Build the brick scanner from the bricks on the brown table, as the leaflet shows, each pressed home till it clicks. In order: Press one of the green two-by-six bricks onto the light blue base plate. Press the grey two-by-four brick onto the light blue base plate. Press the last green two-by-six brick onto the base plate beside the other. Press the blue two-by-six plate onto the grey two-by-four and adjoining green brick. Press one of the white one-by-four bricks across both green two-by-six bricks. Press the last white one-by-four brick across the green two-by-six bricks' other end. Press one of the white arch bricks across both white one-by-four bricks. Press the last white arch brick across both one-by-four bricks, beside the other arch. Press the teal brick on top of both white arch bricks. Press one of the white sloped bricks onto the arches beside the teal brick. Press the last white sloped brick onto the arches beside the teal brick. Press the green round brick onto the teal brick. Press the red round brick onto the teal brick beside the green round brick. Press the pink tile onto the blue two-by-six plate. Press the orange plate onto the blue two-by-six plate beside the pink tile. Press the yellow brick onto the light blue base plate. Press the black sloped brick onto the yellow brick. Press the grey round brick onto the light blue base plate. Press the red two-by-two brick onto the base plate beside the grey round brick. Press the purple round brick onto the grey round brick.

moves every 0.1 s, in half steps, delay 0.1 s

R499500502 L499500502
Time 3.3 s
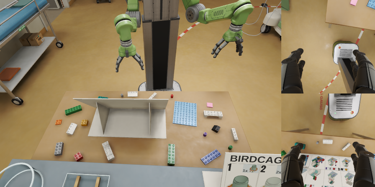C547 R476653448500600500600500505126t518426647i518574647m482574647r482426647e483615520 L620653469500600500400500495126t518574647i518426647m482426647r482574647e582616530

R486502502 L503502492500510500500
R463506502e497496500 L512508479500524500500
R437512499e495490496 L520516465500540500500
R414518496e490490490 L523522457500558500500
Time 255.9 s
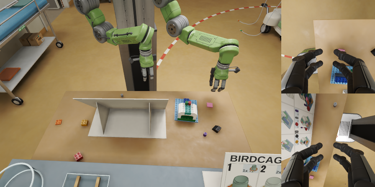C547 R501659434500600500484500599028t518478647i518522646m482522647r482478647e443614481 L598679425500600500490500401028t519522646i518478646m482478646r482521646e547613483

Lt500508503i500493503m500492503r500508503
Lt500521505i500476505m500476505r500525505
Lt500540502i500461502m500461502r500539502
Lt500541498i500458497m500458497r500539498
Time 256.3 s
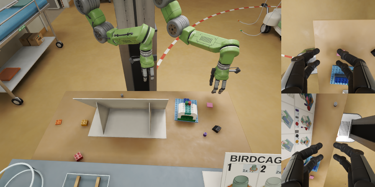C547 R501659434500600500484500599028t518478647i518522646m482522647r482478647e443614481 L598679425500600500490500401058t519537651i518463651m482463651r482538651e547613483

Lt500527496i500471495m500471495r500529495
Lt500514496i500485496m500485496
Lt500507498r500507498
hold
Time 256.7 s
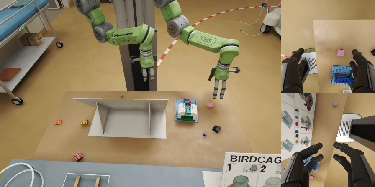C547 R501659434500600500484500599028t518478647i518522646m482522647r482478647e443614481 L598679425500600500490500401126t519573647i518427647m482427647r482572647e547613483

Lt500501500
L497500500t500494500i500503500m500503500r500497500
L490510490500502500500t500489500i500509500m500509500r500491500
L480522477500504500500t500488500i500512500m500512500r500488500
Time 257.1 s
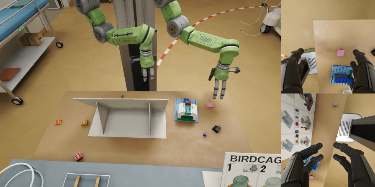C547 R501659434500600500484500599028t518478647i518522646m482522647r482478647e443614481 L598680425500600500489500401126t519572647i518429647m482429647r482572647e547613483

L470536464500508500500t500490500i500511500m500511500r500489500
L466546456500512500500t500493500i500511500m500511500r500489500
L465548457500512500500t500494500i500511500m500511500r500489500
L468544463497510500500t500495500i500511500m500511500r500489500
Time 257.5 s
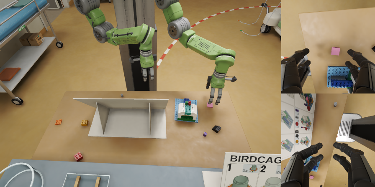C547 R501659434500600500484500599028t518478647i518522646m482522647r482478647e443614481 L592688417500600501483501401099t519559647i518444647m482444647r482557647e548614479

L478536476497506500500t500494500i500511499m500511499r500489500
L489528489t500493500i500511494m500511494r500489495
L495514496t500492500i500512489m500512489r500489490
Lt500491499i500512486m500513486r500488485
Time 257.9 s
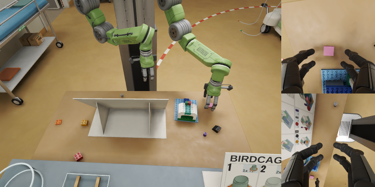C547 R501659434500600500484500599028t518478647i518522646m482522647r482478647e443614481 L588696412500600500479500402075t519550647i518459643m482459643r482542644e549615476

L499498502t500491495i500510490m500510490r500489489
Lt500491491i500503495m500503495r500496494
Lt500491488i500502498m500502498r500497498
Lt500489490i500502499m500502499r500501499
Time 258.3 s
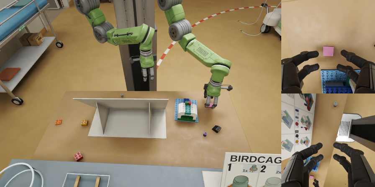C547 R501659434500600500484500599028t518478647i518522646m482522647r482478647e443614481 L588696412500600500479500402052t519538640i518470631m482470631r482530631e549615476

Lt500494499i500506498m500506498r500497498
Lt500504504i500501500m500501500r500499500
Lt500502498m500499500
Lt500498495
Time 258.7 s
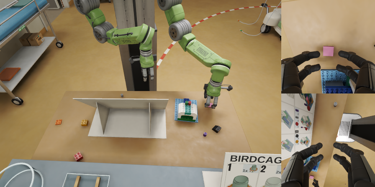C547 R501659434500600500484500599028t518478647i518522646m482522647r482478647e443614481 L588696412500600500479500402045t519534637i518473630m482473630r482529630e549615476

L496510502500502500500t500495494
L490530503t500498499i500504498m500504499r500495498
L488538503501502498500t500499499i500499500m500499500r500500499
L492532504r500501500
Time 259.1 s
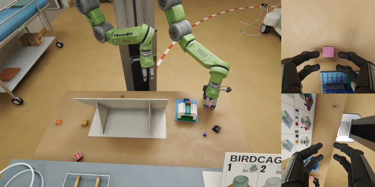C547 R501659434500600500484500599028t518478647i518522646m482522647r482478647e443614481 L587700412499600500479500402041t519530631i518473630m482473630r482527630e549616475

L497520500m500498501
L499512502t500499500
hold
hold
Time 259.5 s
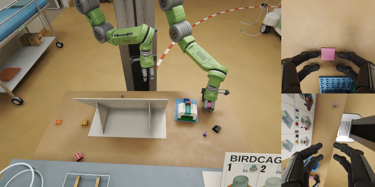C547 R501659434500600500484500599028t518478647i518522646m482522647r482478647e443614481 L587704412500600501478501402042t519529631i518471631m482471631r482529630e549617474

Lt500496500i500503500m500503500r500497500
Lt500495500i500505500m500505500r500495500
Lt500495500
L499502502i500505500m500505500r500495500
Li500505500m500505500r500496500
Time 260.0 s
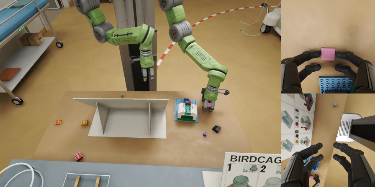C547 R501659434500600500484500599028t518478647i518522646m482522647r482478647e443614481 L587704412500600501478501402033t519524630i518475630m482475630r482525630e549617474

Lt500499500i500505500m500505500r500496500
L498500503t500502500i500500501m500505500r500496500
Li500499500m500505500r500496500
Lm500505500r500496500
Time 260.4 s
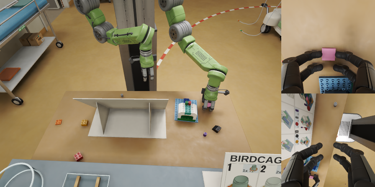C547 R501659434500600500484500599028t518478647i518522646m482522647r482478647e443614481 L587704412500600500478501402029t519524630i518479630m482481630r482520630e549617474

Lm500505500r500496500
L499502502m500504501r500496501
Lm500504501r500496501
L499500502m500505501r500496501
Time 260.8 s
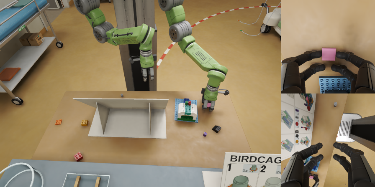C547 R501659434500600500484500599028t518478647i518522646m482522647r482478647e443614481 L587704412500600501478501402031t519524630i518478630m482487630r482515630e549617474

Lm500505500r500495500
Lm500505500r500495500
Lm500505500r500495500
Lr500495500
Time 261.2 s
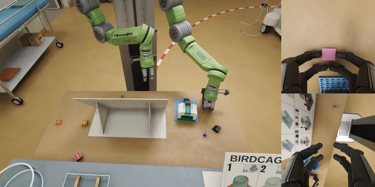C547 R501659434500600500484500599028t518478647i518522646m482522647r482478647e443614481 L586704412500600501478501402031t519525630i518478630m482492630r482510630e549617474

Lt500498500m500500501r500498500
Lt500493499i500504499m500503498r500497498
Lt500491498i500508497m500507496r500494496
Lt500492498i500510496m500509495r500492495
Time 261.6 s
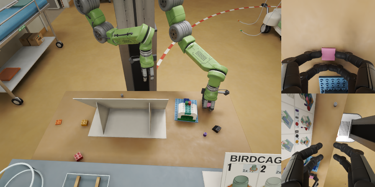C547 R501659434500600500484500599028t518478647i518522646m482522647r482478647e443614481 L586704412500600501478501402027t519521630i518478630m482494630r482507630e549617474

hold
Li500509497
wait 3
L500500503t500495498i500507498m500506497r500494497
L500498503i500506498m500505497
L500496503t500496498r500495497
Lt500496499i500505499m500504498r500496498
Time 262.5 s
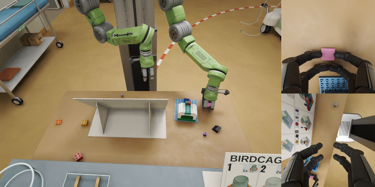C547 R501659434500600500484500599028t518478647i518522646m482522647r482478647e443614481 L587704412500600501478501402026t519520630i518478630m482495630r482507630e549617474

L499496502
L499496502
L499494502i500506498
L499494502
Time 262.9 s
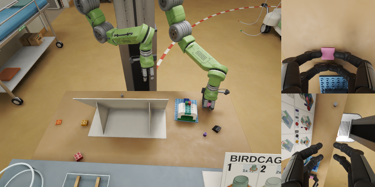C547 R501659434500600500484500599028t518478647i518522646m482522647r482478647e443614481 L587703412500600501478501402025t519519630i518478631m482495630r482507630e549616475

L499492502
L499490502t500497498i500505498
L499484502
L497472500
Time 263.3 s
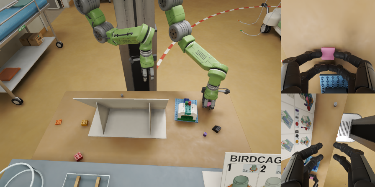C547 R501659434500600500484500599028t518478647i518522646m482522647r482478647e443614481 L587702412500600500478501402025t519520631i518479631m482495630r482507630e549616475

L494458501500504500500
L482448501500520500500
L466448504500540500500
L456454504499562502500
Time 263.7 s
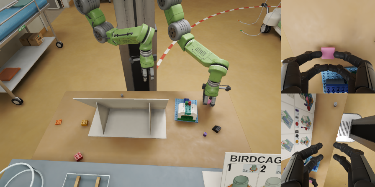C547 R501659434500600500484500599028t518478647i518522646m482522647r482478647e443614481 L585694412500600500473500404025t519520630i518479631m482495630r482507630e547615477

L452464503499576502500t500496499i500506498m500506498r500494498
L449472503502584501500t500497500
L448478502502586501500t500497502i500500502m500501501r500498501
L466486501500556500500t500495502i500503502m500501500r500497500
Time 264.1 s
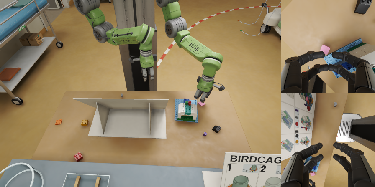C547 R501659434500600500484500599028t518478647i518522646m482522647r482478647e443614481 L575686412500600500429500430015t519515629i518484629m482495631r482507631e543614482

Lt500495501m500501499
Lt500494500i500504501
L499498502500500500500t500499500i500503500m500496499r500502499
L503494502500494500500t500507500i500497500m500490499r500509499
